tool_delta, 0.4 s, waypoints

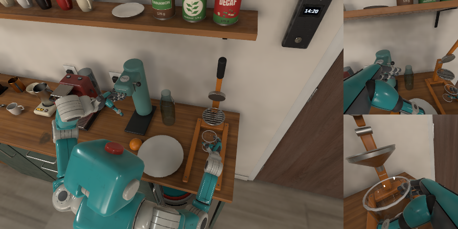R 133 798 496, -41 38 83, 89 0 45, 53, tips 10 -7 81, 14 57 83, 3 56 84, -8 56 80, -18 51 72. L -189 471 436, 73 68 5, 5 2 -100, 63, tips 10 8 81, 14 -69 82, 3 -70 83, -8 -70 80, -19 -69 68. Camera 1749, -5 77 64, 100 6 0

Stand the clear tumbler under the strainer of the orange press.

R501539541500500500485t498520501i498477494m500484496r500496500l500500500 L500500500
